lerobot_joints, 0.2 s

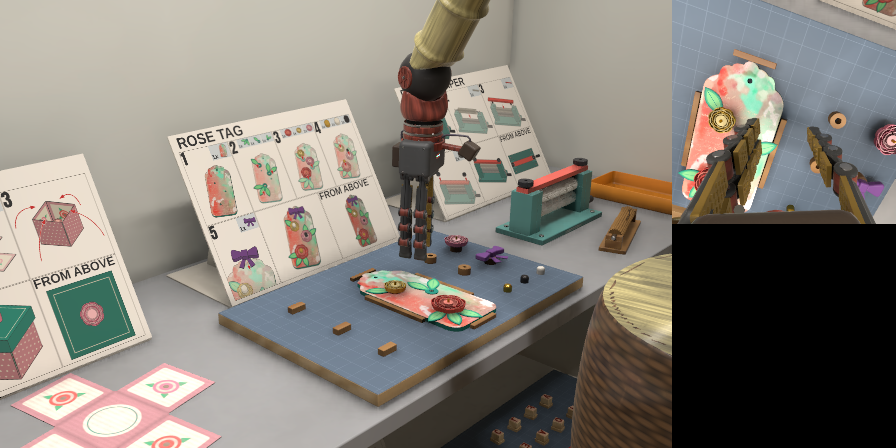R joints 10 24 32 89 1 35 -34, 599 -95 89, 0 1 -100, 40 -92 -1, 53. Torso joints 259. Camera -246 859 582, 70 -63 -34, -67 -74 -1
{"j1.pos": 9.9, "j2.pos": 24.4, "j3.pos": 31.8, "j4.pos": 88.7, "j5.pos": 1.2, "j6.pos": 35.1, "j7.pos": -34.2, "grip.pos": 41, "t1.pos": 259.4}

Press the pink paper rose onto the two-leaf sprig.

{"j1.pos": 14.5, "j2.pos": 27.1, "j3.pos": 30.5, "j4.pos": 85.3, "j5.pos": 0.8, "j6.pos": 37.1, "j7.pos": -32.7, "grip.pos": 41, "t1.pos": 259.4}
